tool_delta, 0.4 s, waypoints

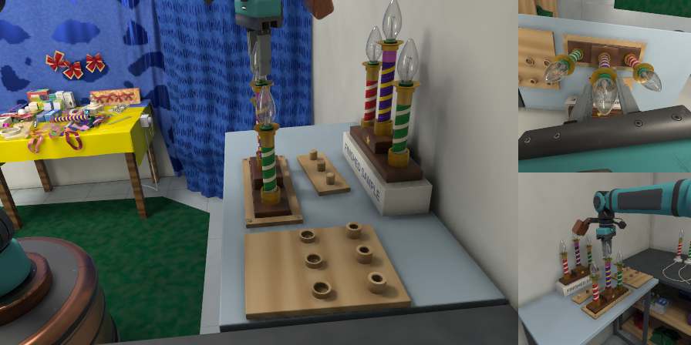R -8 162 773, 0 100 1, -38 -1 93, 35. Camera 430, -3 45 89, 100 6 0

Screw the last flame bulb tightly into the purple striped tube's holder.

R500500501500500612498
